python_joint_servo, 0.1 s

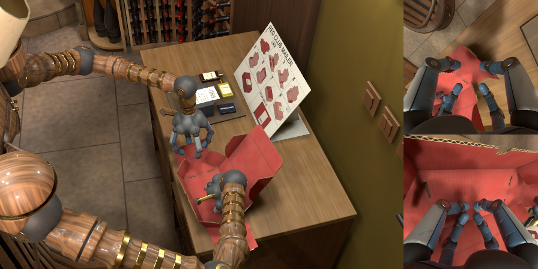R joints 41 71 -111 97 77 -50 13, 646 -38 827, 5 40 -91, 69 64 32, 21, tips 0 -19 178, 21 0 179, 0 21 179, -22 0 179. L joints 56 56 -94 105 63 -88 -41, 623 182 871, 0 -18 -98, 1 98 -18, 67, tips 0 42 178, 45 0 179, 0 -44 179, -45 0 179. Torso joints 410. Base. Camera 224 -901 2329, 24 59 -77, 93 -38 0
right.servo_j([0.711, 1.235, -1.943, 1.696, 1.344, -0.874, 0.235])
right.gripper.move(0.021)
right.move_thumb(0.000, -0.019, 0.178)
right.move_index(0.021, 0.000, 0.179)
right.move_middle(0.000, 0.021, 0.179)
right.move_ring(-0.022, 0.000, 0.179)
left.servo_j([0.971, 0.974, -1.634, 1.838, 1.092, -1.527, -0.721])
left.gripper.move(0.067)
left.move_thumb(0.000, 0.042, 0.178)
left.move_index(0.045, 0.000, 0.179)
left.move_middle(0.000, -0.044, 0.179)
left.move_ring(-0.045, 0.000, 0.179)
torso.move(0.410)
base.move(0.000, 0.000, 0.000)

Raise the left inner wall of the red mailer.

right.servo_j([0.711, 1.224, -1.951, 1.687, 1.338, -0.865, 0.228])
right.gripper.move(0.038)
right.move_thumb(0.000, -0.037, 0.185)
right.move_index(0.022, 0.000, 0.178)
right.move_middle(0.000, 0.022, 0.178)
right.move_ring(-0.024, 0.000, 0.180)
left.servo_j([0.944, 0.983, -1.637, 1.857, 1.070, -1.556, -0.666])
left.gripper.move(0.064)
left.move_thumb(0.000, 0.040, 0.177)
left.move_middle(0.000, -0.045, 0.179)
left.move_ring(-0.044, 0.000, 0.178)
torso.move(0.409)
base.move(0.000, 0.000, -0.001)
